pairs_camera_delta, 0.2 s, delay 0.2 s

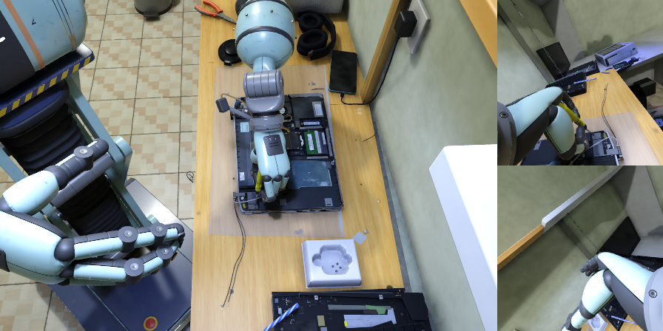R -107 23 369, 68 -37 63, 67 67 -33, 96, tips 15 -12 123, 21 106 124, 4 106 125, -13 107 122. L 25 53 848, -14 68 72, -35 -72 60, 6, tips 17 -32 106, 18 -62 108, 6 -44 71, -10 -40 65. Camera 814, 1 -55 -84

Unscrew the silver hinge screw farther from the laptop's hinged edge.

R: position x=+0 y=+0 z=+0 rotation rx=+0.0 ry=+0.0 rz=-0.1 | L: position x=+1 y=+4 z=-3 rotation rx=-0.3 ry=+12.3 rz=+19.2 grip=-1 thumb thumb_x=+0 thumb_y=+0 thumb_z=+0 index index_x=+0 index_y=+0 index_z=+0 middle middle_x=+0 middle_y=+0 middle_z=+2 ring ring_x=+0 ring_y=+0 ring_z=+1
